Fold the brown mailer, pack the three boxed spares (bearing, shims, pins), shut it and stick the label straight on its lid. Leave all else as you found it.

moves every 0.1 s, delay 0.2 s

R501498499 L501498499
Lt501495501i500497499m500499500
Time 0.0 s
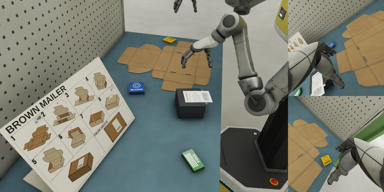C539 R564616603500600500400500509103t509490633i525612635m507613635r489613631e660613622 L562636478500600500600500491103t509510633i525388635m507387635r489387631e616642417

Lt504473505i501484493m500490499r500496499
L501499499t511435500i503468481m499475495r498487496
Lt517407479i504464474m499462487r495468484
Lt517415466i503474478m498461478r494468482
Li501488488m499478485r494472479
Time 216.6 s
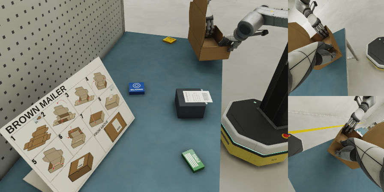C539 R594639582500600503514503401004t524580622i529601632m506600641r483599635e621551678 L607639501500600498516498401007t527411615i530389631m506387640r480385631e676565425

B502510492
B502509493
B502509493
B502508494
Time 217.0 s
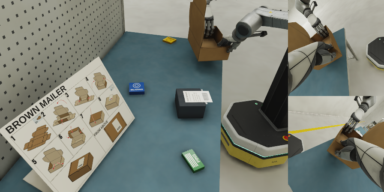C539 R594639580500600504512503401004t524580622i529601632m506600641r483599635e623551676 L606639500500600498514498401007t527411615i530389631m506387640r480385631e673565422

B501506495
B501504497
B500503498
Lr502507502
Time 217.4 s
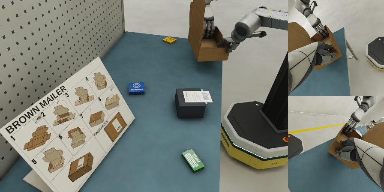C539 R595639579500600504510504401004t524580622i529601632m506600641r483599635e625551675 L605639499500600498513498401007t527411615i530389631m506387640r480385631e670565420

B500501499
B501502499
B501503497
B501504496
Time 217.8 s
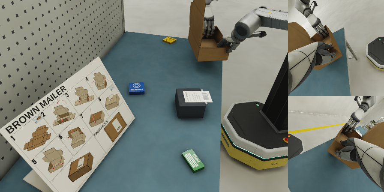C539 R595639579500600503510503401004t524580622i529601632m506600641r483599635e626551674 L605639499500600498512498401007t527411615i530389631m506387640r481385631e670565419

B501506496
B501507495
Ri500489501 B501508494
B502509493
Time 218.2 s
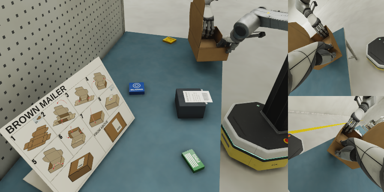C539 R595639579500600503509503400004t524580622i529601632m506600641r483599635e627551673 L604639498500600498511498401007t527411615i530389631m506387640r481385631e668565418

Lr501507502 B502510492
Rr501495500 B502511492
B502511492
R502498502 B503511492
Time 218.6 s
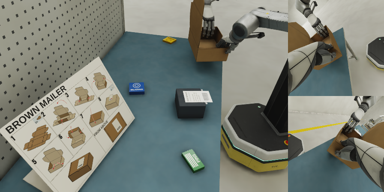C539 R595639578500600503507503400004t524580622i529601632m506600641r483599635e629551672 L602639497500600498509498400007t527411615i530389631m506387640r481385631e665565415

B502510492
B502510492
B502510492
B502509493
